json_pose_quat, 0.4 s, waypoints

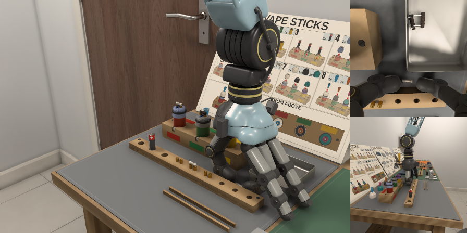R 624 46 4, -6 -4 -100, 6 -100 4, 24, tips 0 -25 158, 30 122 159, 0 22 160, -30 125 157. Camera 145 -393 448, 54 73 -42, 79 -61 -3
{"arm": {"position": [0.624, 0.046, 0.004], "rotation": [0.020, 0.999, 0.029, -0.032], "gripper": 0.024, "thumb": [0.000, -0.025, 0.158], "index": [0.030, 0.122, 0.159], "middle": [0.000, 0.022, 0.160], "ring": [-0.030, 0.125, 0.157]}}

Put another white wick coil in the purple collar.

{"arm": {"rotation": [0.019, 0.999, 0.030, -0.036], "gripper": 0.013, "thumb": [0.000, -0.020, 0.158], "index": [0.030, 0.125, 0.157], "middle": [0.000, 0.017, 0.160]}}
